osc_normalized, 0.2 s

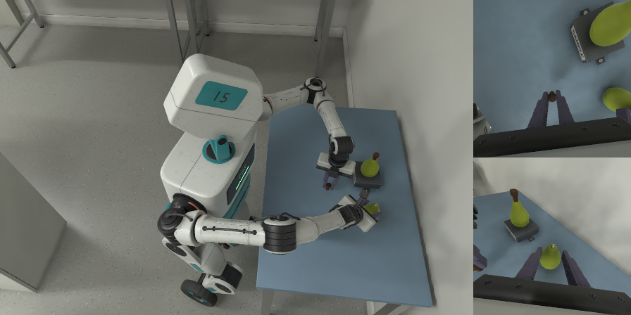R 580 198 92, 37 67 -65, 87 -48 1, 51. L 405 250 61, 0 -1 -100, 100 7 0, 19. Base. Camera 422 -556 1294, -27 51 -81, 90 43 -3

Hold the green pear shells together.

[-0.038, -0.070, -0.102, 0.120, -0.057, -0.003, -0.43, 0.246, -0.052, 0.198, 0.007, -0.009, 0.151, 1.00, 0.000, 0.000, 0.000]
